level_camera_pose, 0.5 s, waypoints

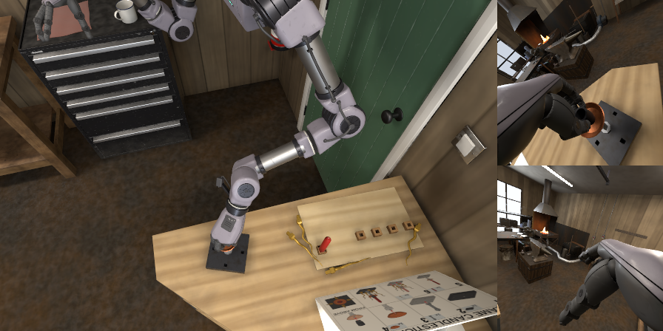R -518 562 777, 1 83 -56, -70 -40 -60, 96, tips 15 -12 123, 26 105 124, 5 106 125, -16 106 122, -40 102 103. L -86 937 314, 1 100 0, 54 -1 84, 22, tips 15 -27 124, 22 -65 125, 5 -64 124, -12 -41 57, -27 -39 53. Base. Camera 1100, -1 85 52, 100 1 0
R370641444501583444430460440096t500500500i500500500m500500500r500500500l500500500 L479734328501600500554499584022t500500500i500500500m500500500r500500500l500500500 B500500500

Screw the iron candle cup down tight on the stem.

R370640444501583444430460440096 L479734328500600501600500509007t501482495i499510497m500506498r500498499l500499498
